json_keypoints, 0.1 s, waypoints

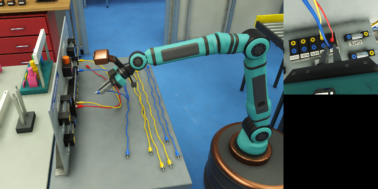R 926 241 1029, 74 36 -58, -43 90 1, 14. Camera 617 1256 1803, 9 -79 -61, -99 -11 0
{"arm": {"points": [837.1, 198.9, 1098.2, 932.8, 226.2, 1029.1, 918.3, 256.8, 1029.4]}}

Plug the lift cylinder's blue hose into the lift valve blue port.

{"arm": {"points": [870.5, 200.2, 1096.9, 967.2, 219.9, 1028.0, 961.3, 239.0, 1027.9]}}
